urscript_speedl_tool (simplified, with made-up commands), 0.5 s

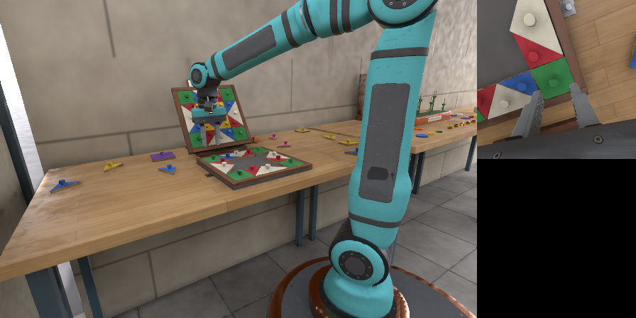R -106 201 867, 0 100 1, -93 1 -36, 36. Camera 286, -1 29 96, 100 4 0

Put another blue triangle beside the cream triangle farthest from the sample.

speedl(in_tool([0.001, 0.211, 0.033, 0.00, 0.00, 0.12]), a=5)
rq_move(172)
